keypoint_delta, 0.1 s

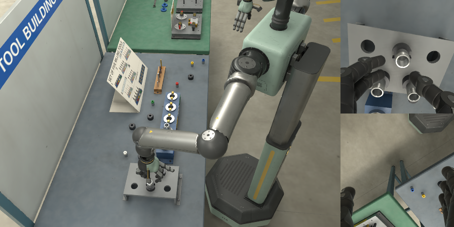R 399 982 1564, 0 100 0, -59 0 -81, 126, tips 0 -75 145, 23 74 147, 0 74 147, -23 74 147. L -144 1177 651, 0 100 1, -100 0 2, 36, tips 0 28 145, 23 -27 146, 0 -26 146, -23 -98 133. Base. Camera 1346, -4 75 66, 100 5 0

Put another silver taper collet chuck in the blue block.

R500500500 L498500491495499499504500499t500500500i500500500m500500500r500496496 B500500500
